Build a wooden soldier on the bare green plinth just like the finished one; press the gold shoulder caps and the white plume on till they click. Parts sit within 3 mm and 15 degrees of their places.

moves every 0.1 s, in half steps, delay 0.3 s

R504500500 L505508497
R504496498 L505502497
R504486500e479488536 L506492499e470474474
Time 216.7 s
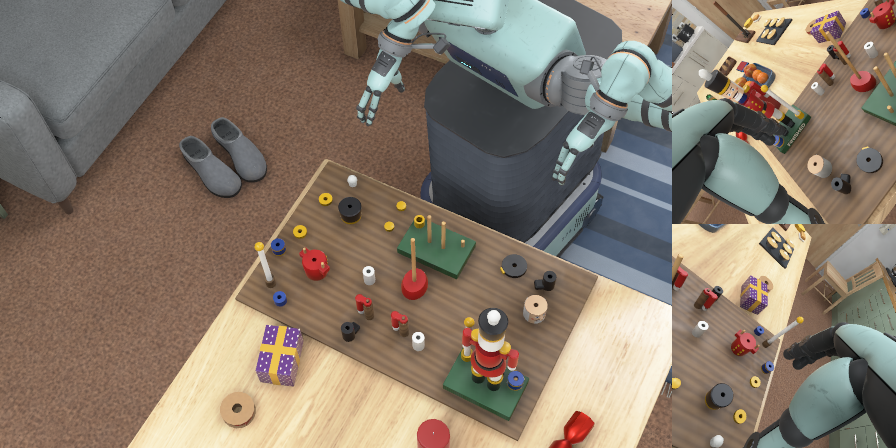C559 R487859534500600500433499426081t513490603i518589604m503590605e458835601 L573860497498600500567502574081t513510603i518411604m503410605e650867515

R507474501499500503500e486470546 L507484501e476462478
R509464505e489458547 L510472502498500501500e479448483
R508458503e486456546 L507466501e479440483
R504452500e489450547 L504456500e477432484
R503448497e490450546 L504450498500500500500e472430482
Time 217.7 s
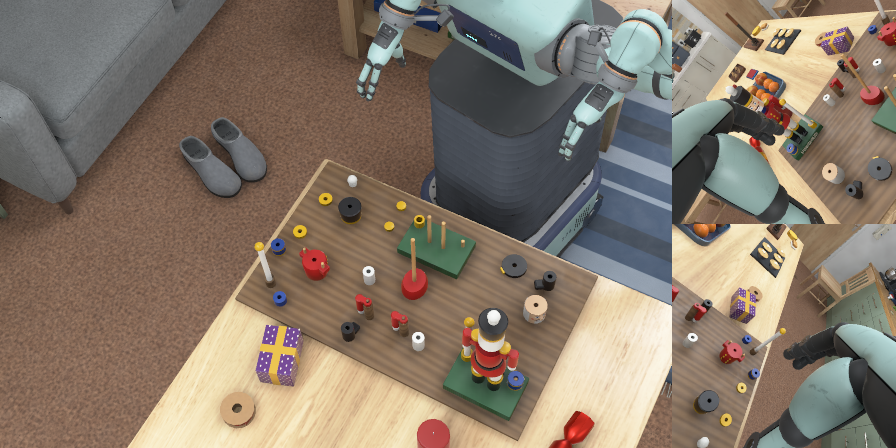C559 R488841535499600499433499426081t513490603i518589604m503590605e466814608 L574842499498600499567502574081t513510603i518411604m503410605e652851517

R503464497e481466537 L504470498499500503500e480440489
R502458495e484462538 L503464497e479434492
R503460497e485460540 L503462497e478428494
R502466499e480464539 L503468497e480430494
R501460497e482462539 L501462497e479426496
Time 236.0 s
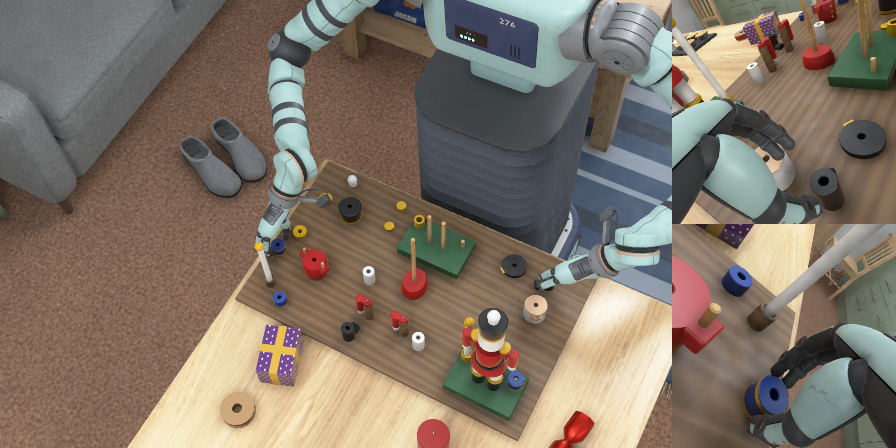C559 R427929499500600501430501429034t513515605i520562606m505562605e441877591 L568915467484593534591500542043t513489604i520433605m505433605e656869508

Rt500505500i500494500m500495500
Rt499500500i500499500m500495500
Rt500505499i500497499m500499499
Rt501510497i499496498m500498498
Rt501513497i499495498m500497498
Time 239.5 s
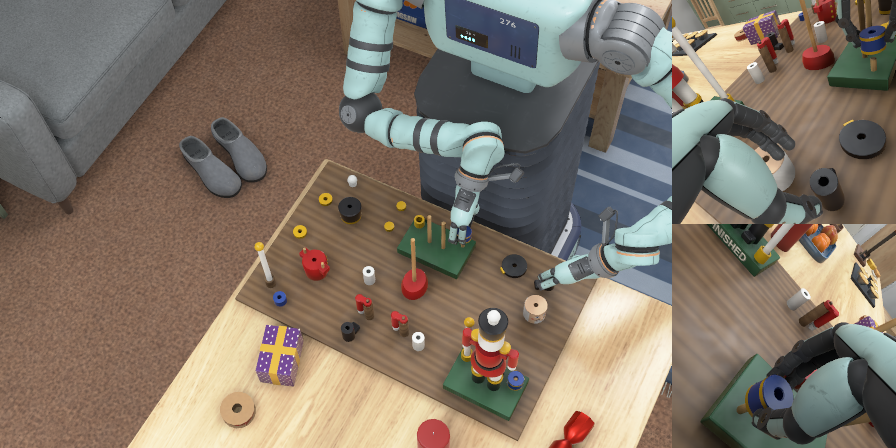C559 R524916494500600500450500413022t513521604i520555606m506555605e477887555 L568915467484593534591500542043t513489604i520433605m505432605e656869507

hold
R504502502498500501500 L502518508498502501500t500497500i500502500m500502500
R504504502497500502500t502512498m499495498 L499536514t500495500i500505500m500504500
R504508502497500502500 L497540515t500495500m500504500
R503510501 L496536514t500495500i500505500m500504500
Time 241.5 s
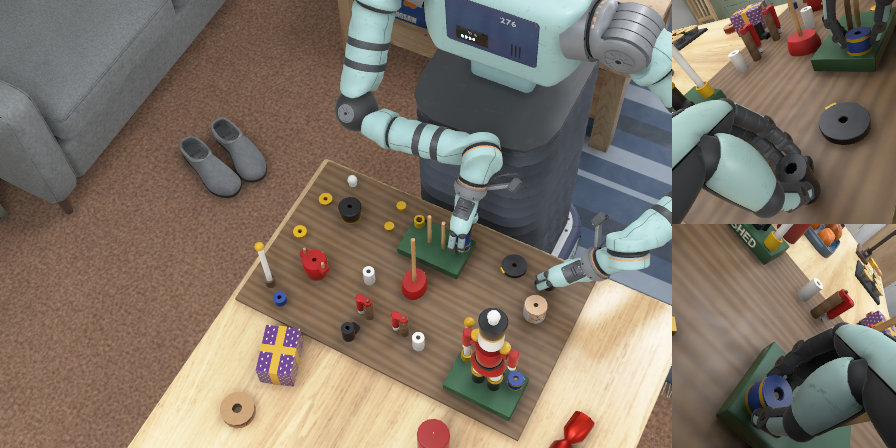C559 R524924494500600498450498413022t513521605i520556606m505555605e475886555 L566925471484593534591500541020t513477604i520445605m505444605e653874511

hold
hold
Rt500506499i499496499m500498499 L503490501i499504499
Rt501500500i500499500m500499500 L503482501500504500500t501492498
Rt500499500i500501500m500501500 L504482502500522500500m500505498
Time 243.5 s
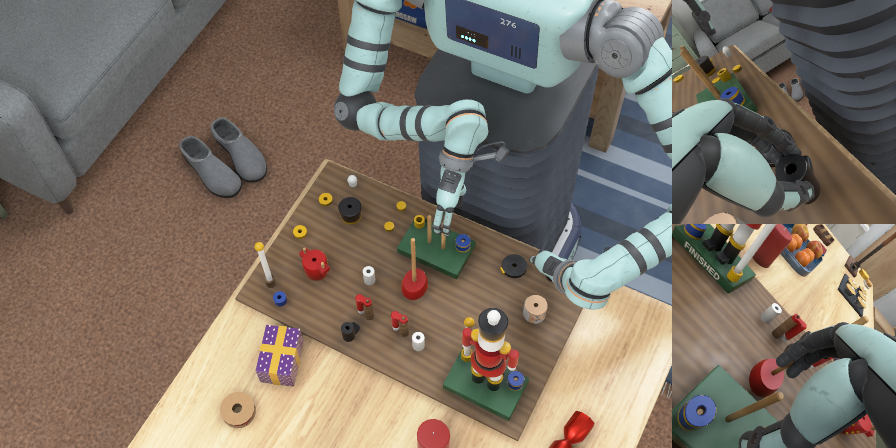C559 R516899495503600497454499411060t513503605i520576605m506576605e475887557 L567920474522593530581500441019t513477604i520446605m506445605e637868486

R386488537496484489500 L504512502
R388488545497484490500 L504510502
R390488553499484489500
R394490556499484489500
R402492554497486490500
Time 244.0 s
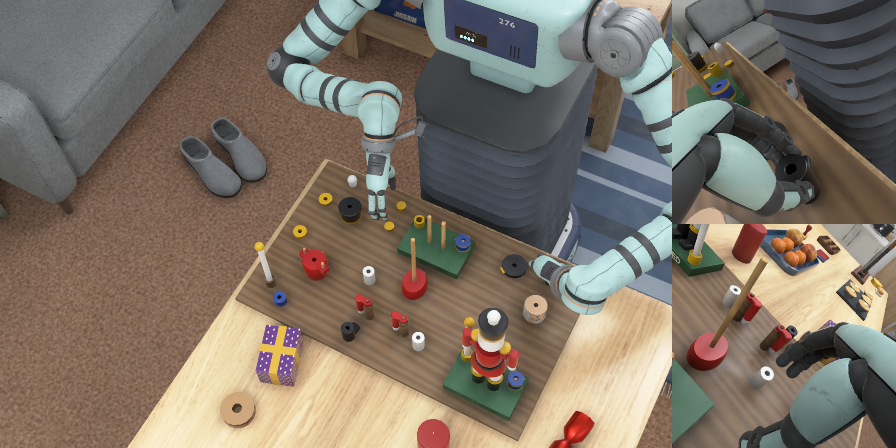C559 R483894503514599495468500405060t513503605i520576605m506576605e441874577 L567925474523593530580500440019t513477604i520446605m506445605e635871487

R413492549497488490500
R438492537499492494500e494450566
R464494522499496498500e499474535
R487500510500498500500
hold
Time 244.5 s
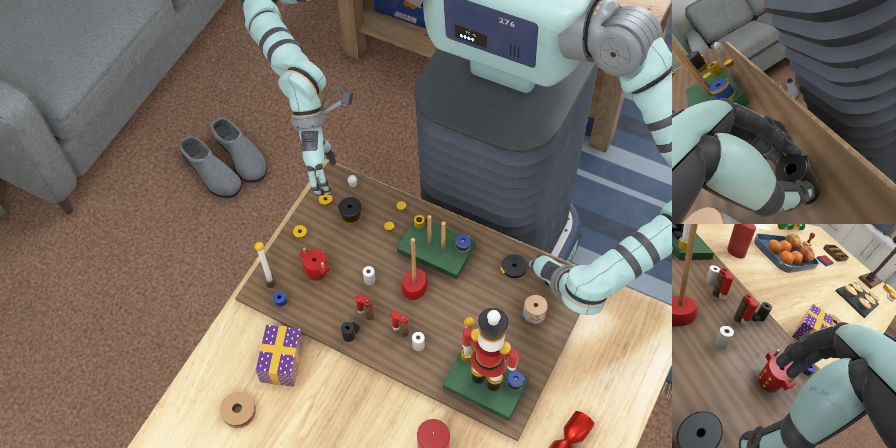C559 R456892518525597495481500402060t513503605i520576605m506576605e427853612 L567925474522593530580500440019t513477604i520446605m506445605e635871487

hold
hold
hold
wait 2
R507498501
hold
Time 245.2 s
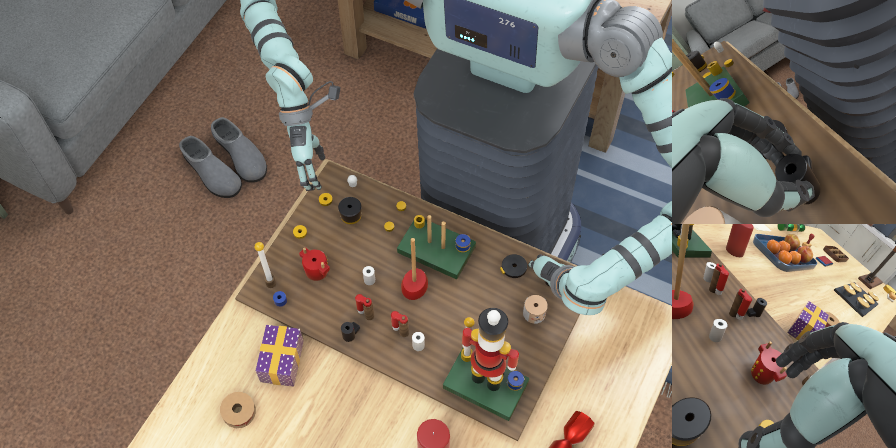C559 R452892520525597495483500402060t513503605i520576605m506576605e427849617 L567925474523593530580500440019t513477604i520446605m506445605e635871487

hold
R505500502
hold
Rt500505500i500494500m500495500 Lt500495499i500502500m500503500
Lt500501500i500501500m500501500
Rt500505500i500494500m500495500 Li500499500m500499500
Rt500505500i500496500m500495500 L504502502t500501500i500498500m500498500
Rt500502500i500498500m500499500 Lt500501500i500497500m500497500
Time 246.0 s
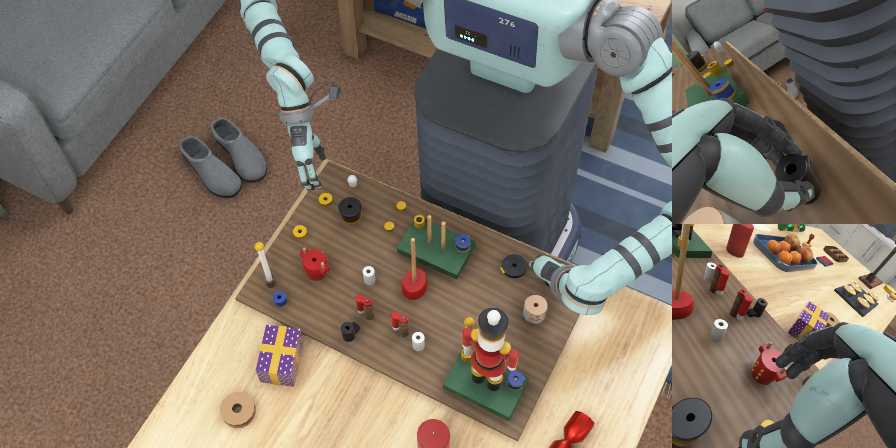C559 R452892520525597495483500402056t513505605i520573605m506573605e427849617 L567925474523593530580500440020t513477605i520445606m506444605e635871487

Rt500506500i499496500m500497500 Lt500503500i500497500m500497500
Rt499500500i500499500m500499500 Lt500508500i500491500m500492500
Rt500504500i500498500m500497500 Lt500513500i500487500m500487500
Rt500499500i500501500m500499500 Lt500516500i500484500m500484500
Lm500489500
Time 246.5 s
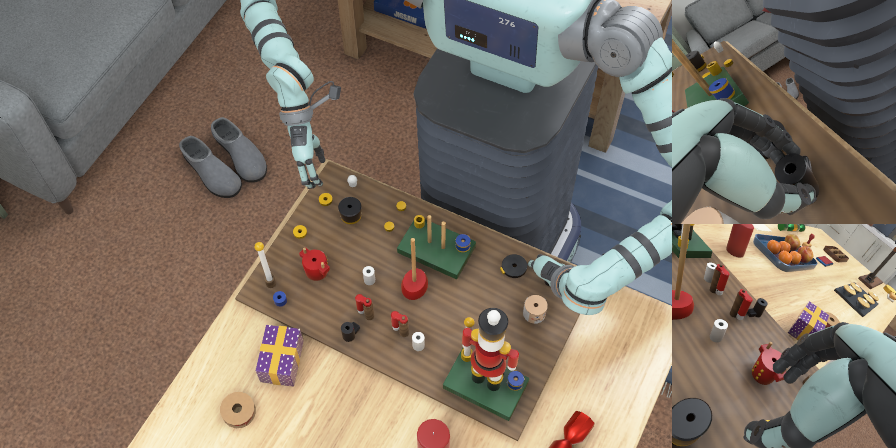C559 R452892520525597495483500402046t513510605i520568605m506569605e427849617 L567925474523593530580500440025t513479605i520443606m506441605e635871487

Rt500499500m500501500
hold
R519502496502498499500
R542508485501496497500
R571514471501492497500 L503500501
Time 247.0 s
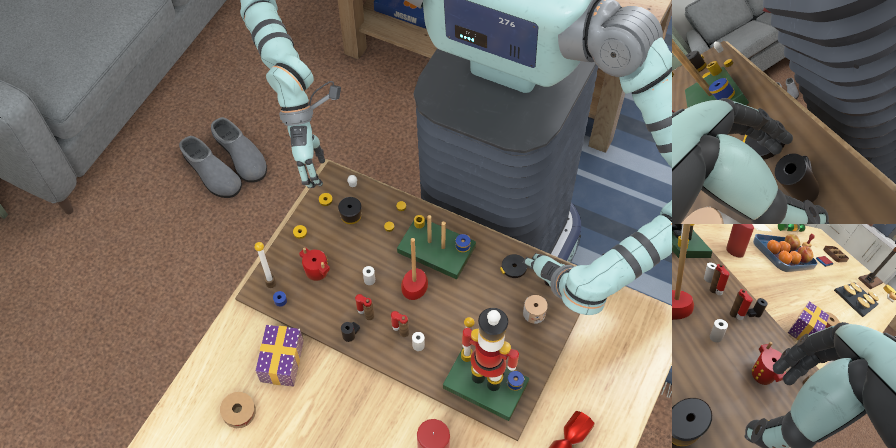C559 R452892520525597495483500402044t513511605i520567605m505567605e427849617 L567925474523593530580500440059t513496605i520425606m506424605e635871487

R599520460501488497500
R616522453501486497500
R622522451500486496500
R620524452500486496500e544566415 L502492499
R620524452500486496500e552560418 L497476495
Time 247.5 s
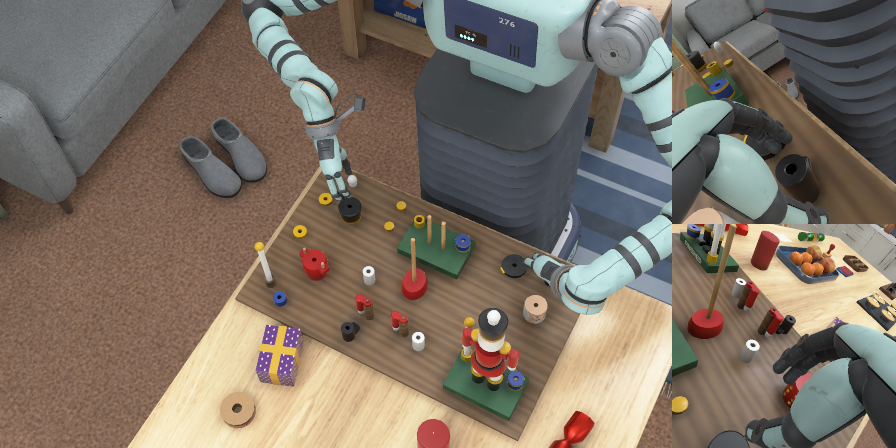C559 R466895514527596497488501401044t513511605i520567605m505568605e429859606 L567925474523593530580500440060t513497605i520425606m506424605e635871487

R618524453500486496500e555546418 L494458490500492500500
R618524453501486497500e558536423 L495444482498478501500
R618524453500486496500e562530428 L496438481497464502500
R618524453500486496500 L499436482497454502500
R616524453500486496500 L502438483496450500500
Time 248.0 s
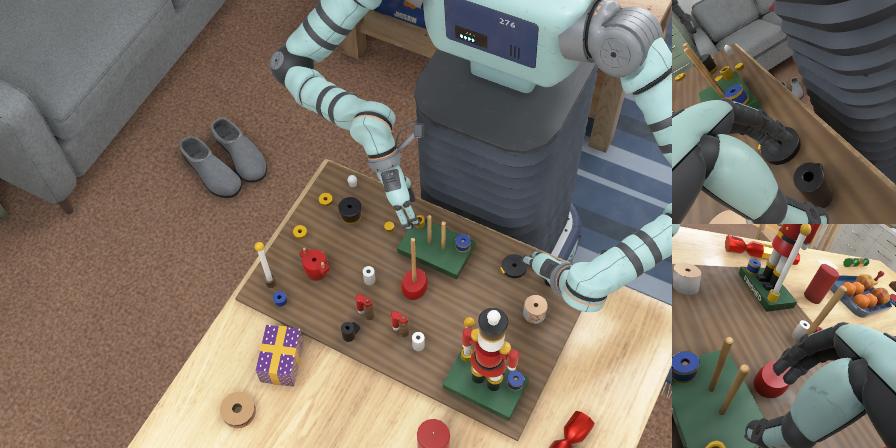C559 R502902499531595502504501400044t513511605i520567605m505568605e442877580 L566918472521593530583499444060t513497605i520425606m506424605e636868485

R615524451500486496500 L500440484496448500500e519480501
R616524453500488496500 L500442484497448502500e515482503
R615524451499488494500 L500440484497450502500e515476498
R610524454499488494500 L500440484496450500500e513470495
R603524458500488496500 L502440483496448500500e509468492
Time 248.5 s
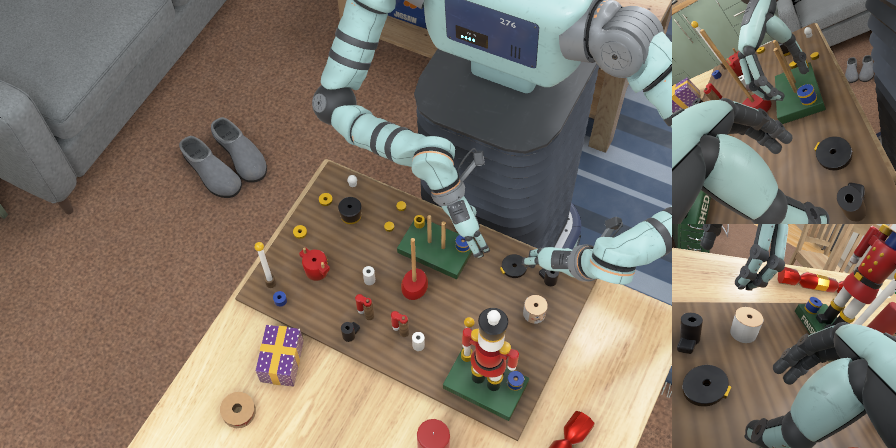C559 R535909485534594507518501402044t513511605i520567605m505568605e464883558 L564901467507594532599498486060t513497605i520425606m506424605e646860488

R581518465498492497500 L502438483497448502500
R553512477498496497500e521474468 L501440486495448503500
R527506487499498498500e495476475 L502442487494452501500
R508504493e487488489 L504448486496456500500
L505460488498464501500
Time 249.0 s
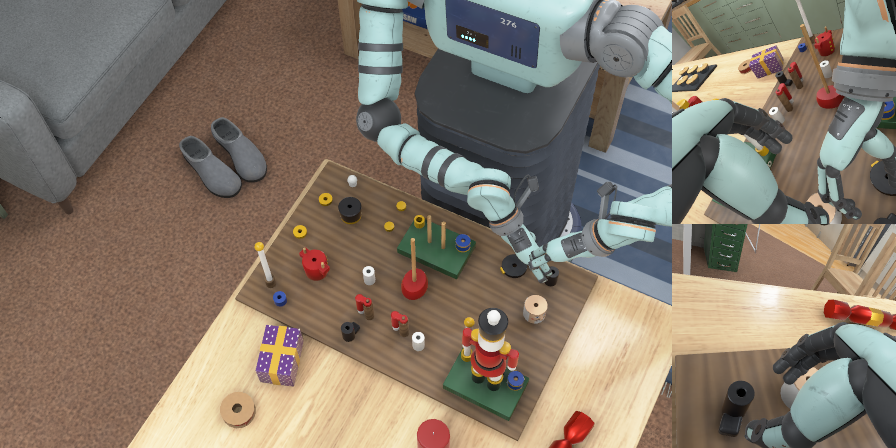C559 R562914474536593511529501404044t513511605i520567605m505568605e487880544 L562883461492596527594498535060t513497605i520425606m506424605e655849491

L506472494499476503500
R501500502 L508486498499486503500
hold
hold
L510500501500500500500
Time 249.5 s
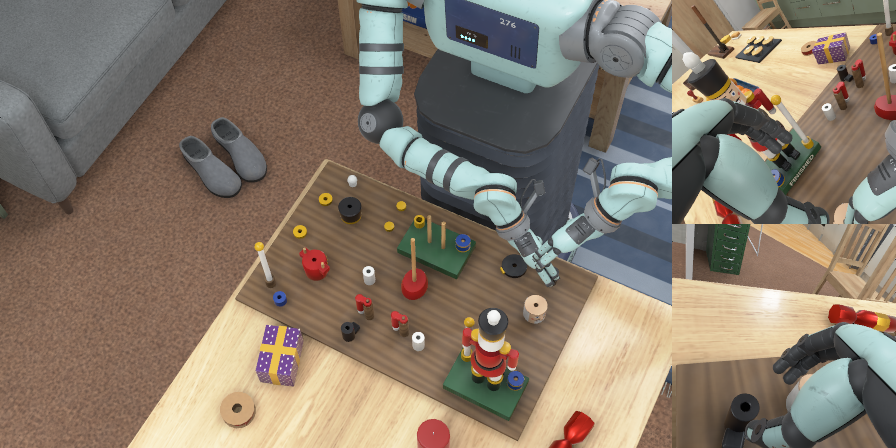C559 R564915473536593511529500404044t513511605i520567605m505568605e488877540 L561872458484597520578500563060t513497605i520425606m506424605e659837491

hold
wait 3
R501502502 L507502501
hold
hold
hold
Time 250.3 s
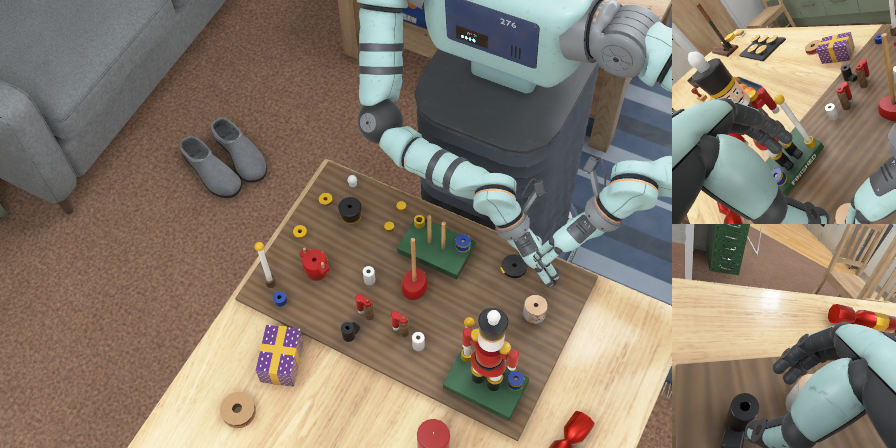C559 R563915473536593511529500404044t513511605i520567605m505568605e488877540 L561871458483597520576500565060t513497605i520425606m506424605e659836491

R509518504500496500500t500505500i500495500m500495500e488492495
R517534506500494500500e489486488
R519536505500494500500t500505500m500495500e489482485
R516534507500494500500t500505500i500496500m500495500e490482487
R513528506i500496500m500495500e492486491
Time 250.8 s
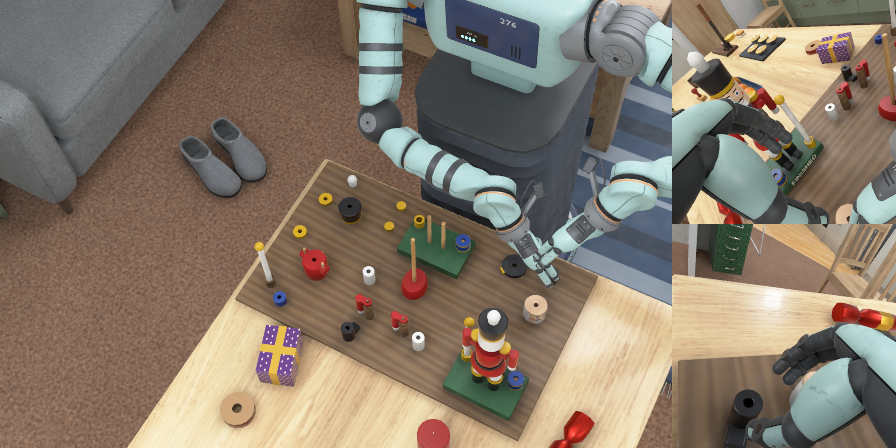C559 R564918473536593512531500405040t513513605i520565605m505565605e488876540 L561871458483597520576500565060t513497605i520425606m506424605e659837491

R509518504t500504500i500496500m500495500e492490493
R505510504t500504500i500496500m500495500e489490493
Rt500505500i500496500m500495500e486488492
Rt500505500i500496500m500495500
Rt500502500i500496500m500497500e485486490
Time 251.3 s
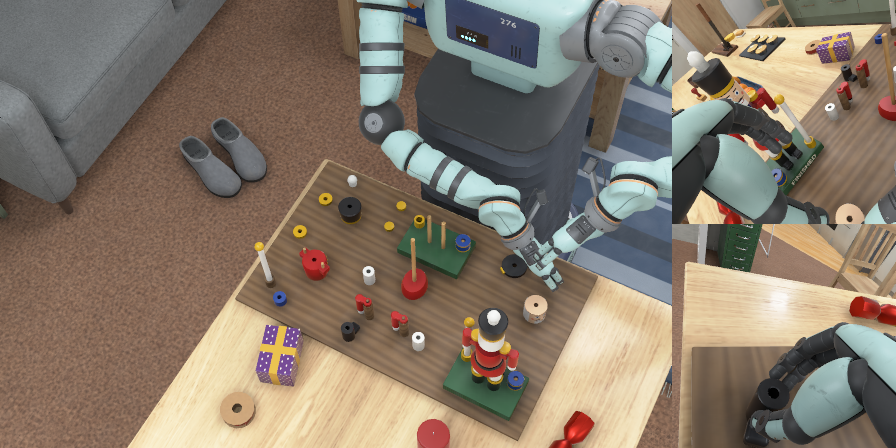C559 R567925474536592513534500406027t513519605i520559605m505558605e489873537 L561871458483597520576500565060t513497605i520425606m506424605e659837491

Rt499500499i500496500m500500499
Rt500503499i500500499m500498499
Rt500508498i500499499m500496498
Rt501512497i499498499m500494498
R504500502i499497500
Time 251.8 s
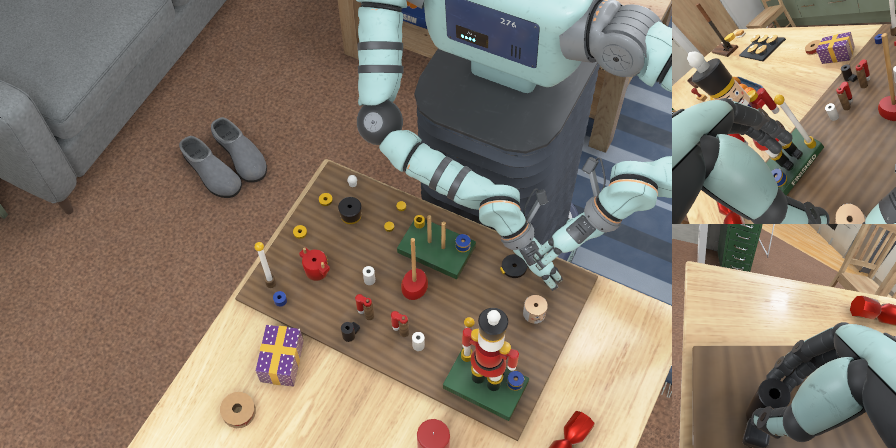C559 R567925474536592513534500406021t513521605i520554605m505555605e488871535 L561871458483597520576500565060t513497605i520425606m506424605e659837491

Ri499496500
Rt500510498i500496499m499494498
R504490502m499493498e483488494
R499476503498502501500e474478487
R486464508498508501500e456478491
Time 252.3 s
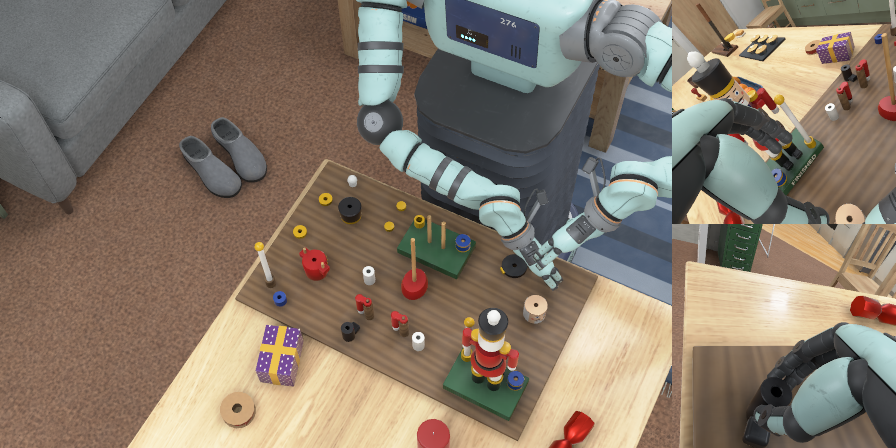C559 R567925474536592513534500406019t513523604i520555605m506555605e488871535 L561871458483597520576500565060t513497605i520425606m506424605e659837491

R470452517500516500500t500511497e440488504
R442446528503532501500i499496499e423506526 L508500502
R418446537503544501500e412518543
R407444543500550500500e418528558
R403444544501554502500e431530565
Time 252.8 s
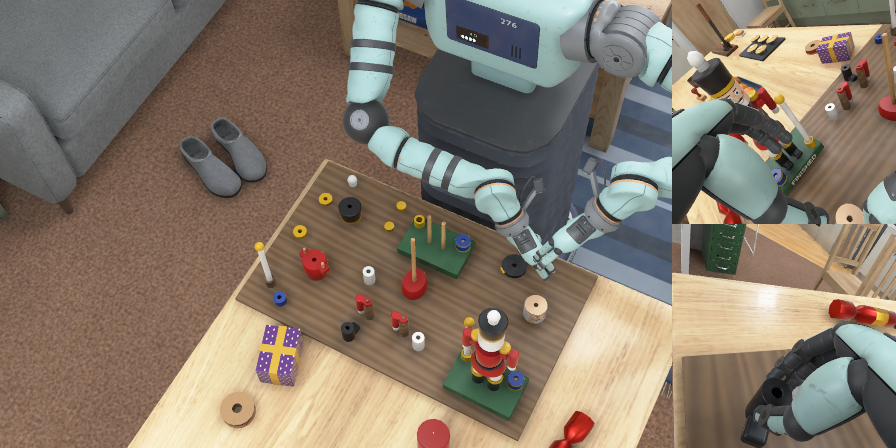C559 R562915476537593509524499403019t513523604i520554605m505554606e481868534 L561871458483597520576500565060t513497605i520425606m506424605e659837491

R401444545501556502500
R403444544501554502500
R405444543501554502500
R406446542503554501500e467514547
R416456538504548502500
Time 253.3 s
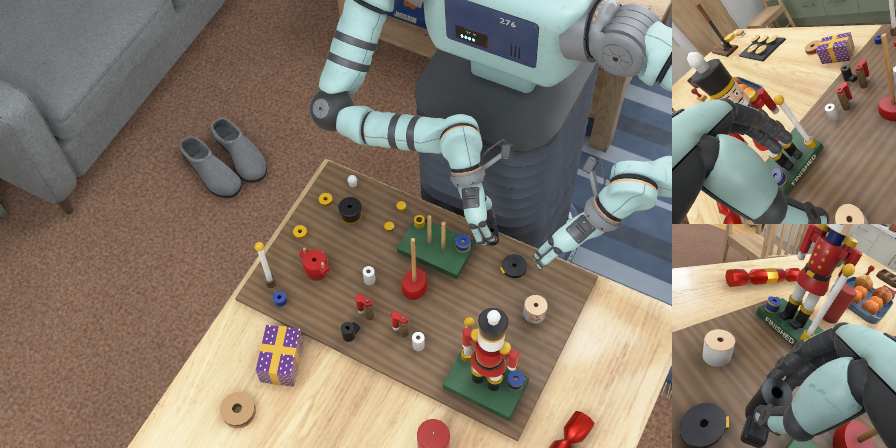C559 R537901486538592491479499402019t513523604i520554605m505554606e464875548 L561871458483597520576500565060t513497605i520425606m506424605e659837491

R431468532502542503500
R451486523501532502500
R470504517501520502500
R487518510502510503500
R498528505
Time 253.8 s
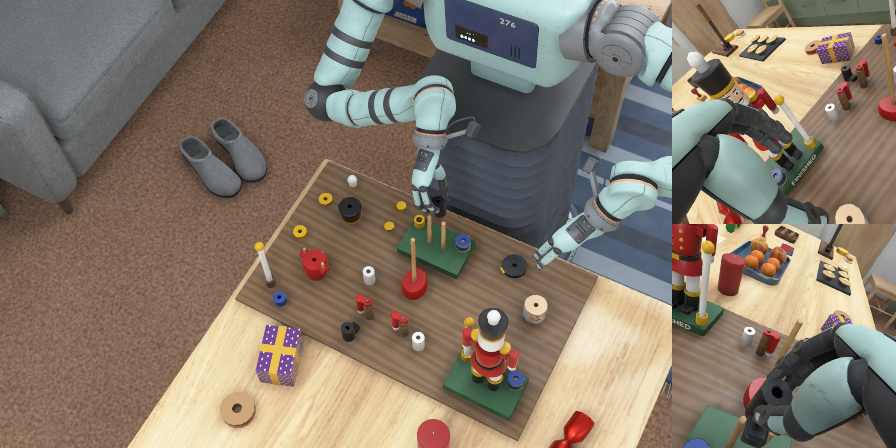C559 R511887495530592476437500422019t513523604i520554605m505554606e460882560 L561871458483597520576500565060t513497605i520425606m506424605e659837491

R504526502501502502500e465484515
R504516502e468482509
R504508502e473486509
hold
hold
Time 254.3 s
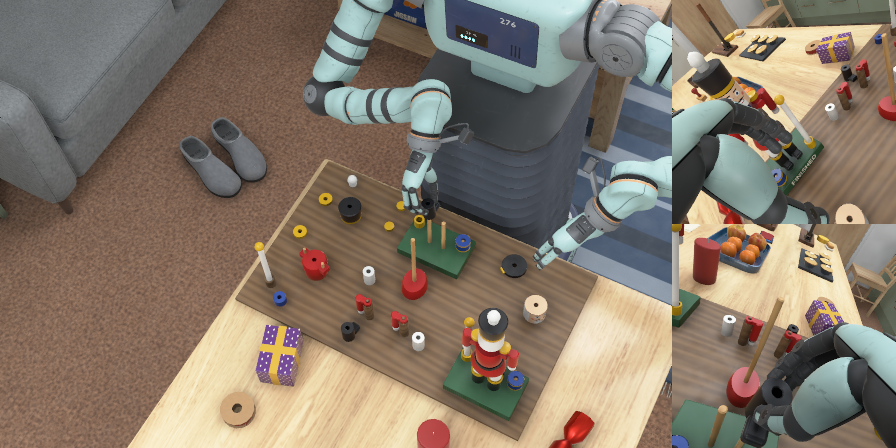C559 R506893497527593473430500429019t513523604i520554605m505554606e459884565 L561871458483597520576500565060t513497605i520425606m506424605e659837491

R505498502
R505498502501498502500
R507500501504494507500
R509504500507490512500
R509506500504490511500
R507512501502494508500
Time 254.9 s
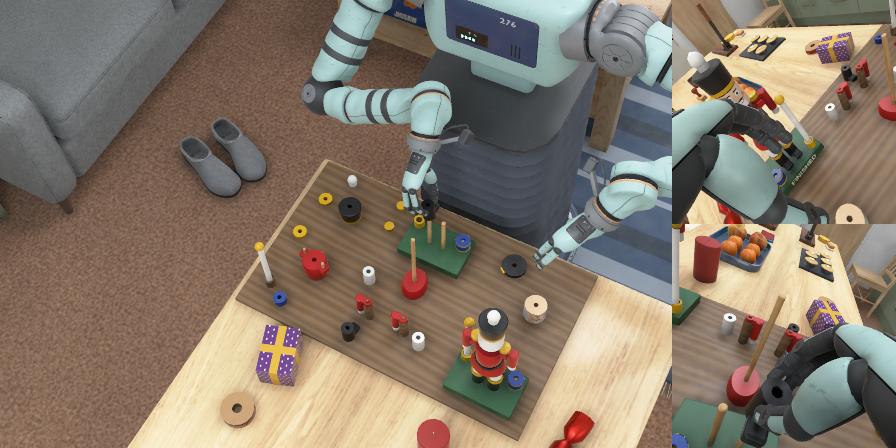C559 R506893497526593474431499428019t513523604i520554605m505554606e458884565 L561871458483597520576500565060t513497605i520425606m506424605e659837491

R505528502
R505546502t499510497
R504566502e464484518
R504578502e464484518
R503576501e472488516
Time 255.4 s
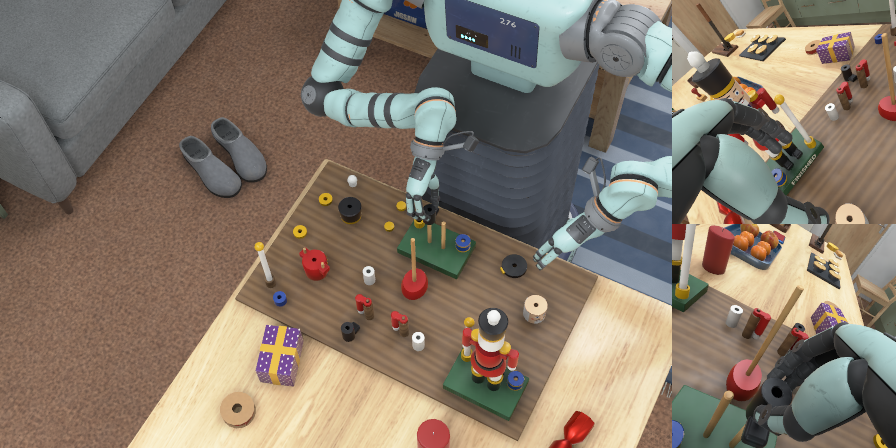C559 R507899497521595478435497424019t513523604i520554605m505554606e458883564 L561871458483597520576500565060t513497605i520425606m506424605e659837491

R503566501e479490512
R504542502
R504522502
hold
hold
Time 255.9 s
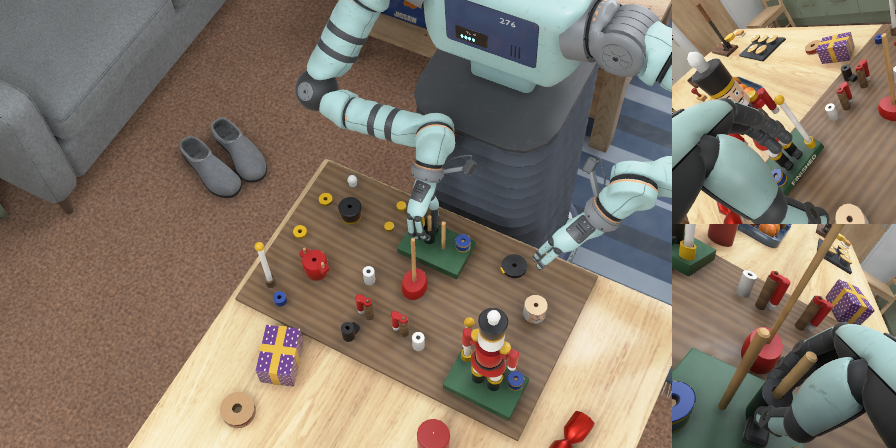C559 R507917497521595478435497424019t512523604i520554605m505554606e455883567 L561871458483597520576500565060t513497605i520425606m506424605e659837491

hold
Rt500505499i500498500m500497499
Rt501500500i500499500m500499500
Rt500499500i500501500m500501500
Rt500499500i500502500m500502500
Rt500498500i500503500m500503500
Rt500497500i500503500m500503500
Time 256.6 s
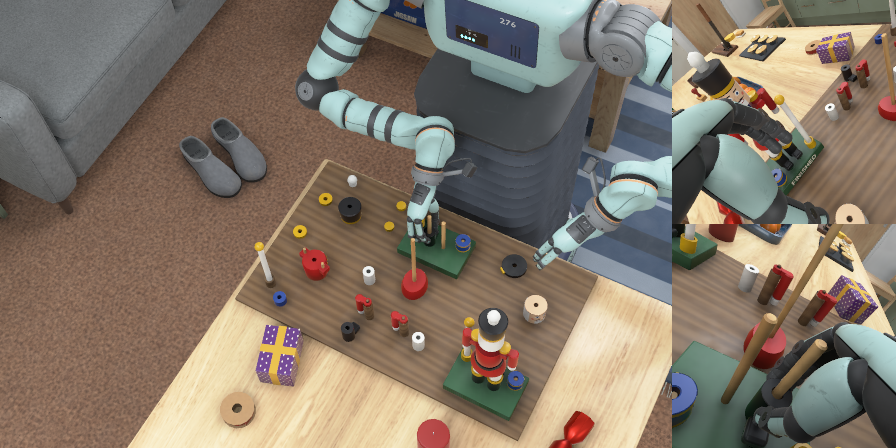C559 R507920497521595478435497424020t513522604i520554605m505555606e455883568 L561871458483597520576500565060t513497605i520425606m506424605e659837491

Rt500493500i500508500m500509500
hold
Rm500505499
hold
Ri500501500
